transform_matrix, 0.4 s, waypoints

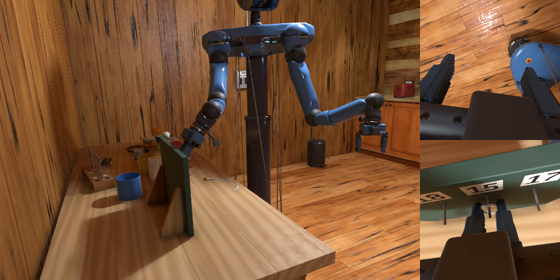R 771 -284 1055, 34 -55 -77, -85 -53 0, 19. L 390 520 982, 0 0 -100, 0 -100 0, 94. Base. Camera 1724 25 1352, -96 -19 -22, -18 98 -6
right matrix: 0.409 -0.846 0.341 0.771 -0.646 -0.533 -0.546 -0.284 0.644 0.003 -0.765 1.055; gripper: 0.019
left matrix: 1.000 0.000 -0.001 0.390 0.000 -1.000 0.000 0.520 -0.001 0.000 -1.000 0.982; gripper: 0.094
base: 0.000 0.000 0.000

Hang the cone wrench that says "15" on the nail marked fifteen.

right matrix: 0.409 -0.846 0.341 0.770 -0.646 -0.533 -0.546 -0.284 0.644 0.003 -0.765 1.055; gripper: 0.039
left matrix: 1.000 0.000 0.000 0.390 0.000 -1.000 0.000 0.520 0.000 0.000 -1.000 0.982
